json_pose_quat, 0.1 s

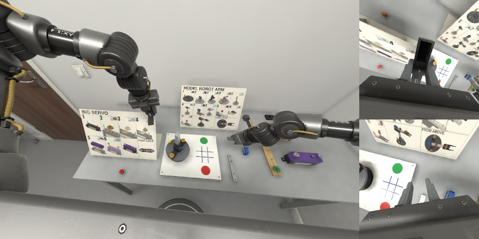R 509 -257 146, 44 24 -86, 48 -88 0, 32. L 505 176 320, 24 -4 -97, 20 -97 9, 29. Base. Head 5 50. Camera 127 7 727, 64 6 -77, 9 -100 0
{"right": {"position": [0.509, -0.257, 0.146], "rotation": [0.064, -0.935, -0.239, -0.253], "gripper": 0.032}, "left": {"position": [0.505, 0.176, 0.320], "rotation": [0.034, 0.987, 0.107, 0.116], "gripper": 0.029}, "base": [0.000, 0.000, 0.000], "head": [0.089, 0.873]}

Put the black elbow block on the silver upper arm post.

{"right": {"position": [0.508, -0.257, 0.146]}, "left": {"position": [0.488, 0.141, 0.311], "rotation": [0.048, 0.970, 0.222, 0.091], "gripper": 0.000}}
